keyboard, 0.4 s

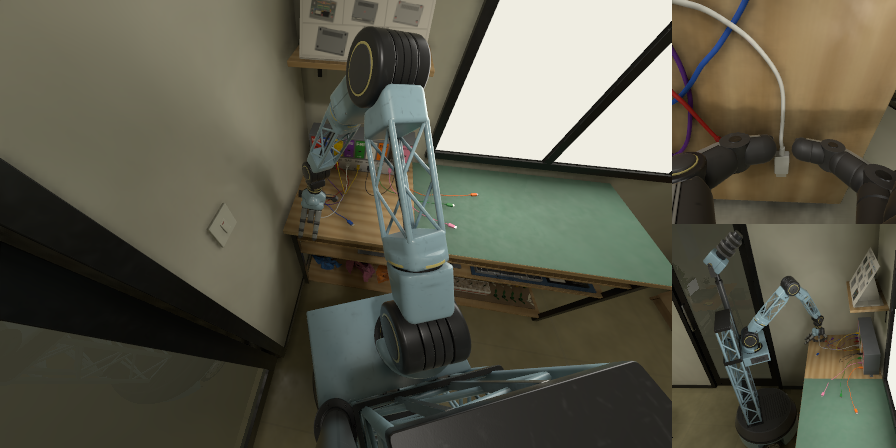R -110 837 637, -13 99 -1, -11 -3 -99, 14, tips 0 -20 158, 30 125 157, 0 18 160, -30 124 158. Base. Camera 1626, 0 82 58, 100 0 0

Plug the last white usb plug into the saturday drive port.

> f7 s1
